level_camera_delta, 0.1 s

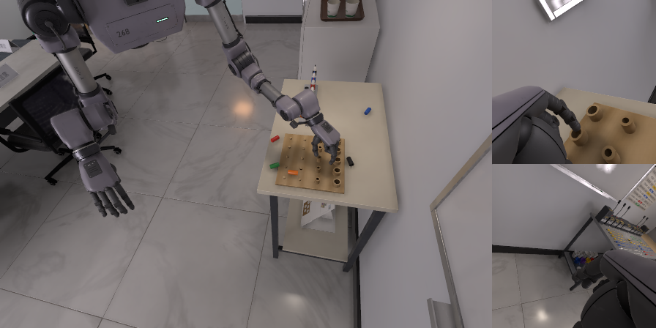R -422 607 419, 0 100 0, 52 0 -86, 96, tips 15 -12 123, 26 105 124, 5 106 125, -16 106 122, -40 102 103. L 220 780 653, 2 99 -16, -72 12 68, 34, tips 15 -13 124, 23 -80 125, 5 -44 74, -11 -40 66, -27 -37 59. Base. Camera 849, -8 77 63, 100 10 0

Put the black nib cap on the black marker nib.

R500500500500500500500 L556496510514535484501t500500500i500499500m500500500r500500500l500500500 B500500500
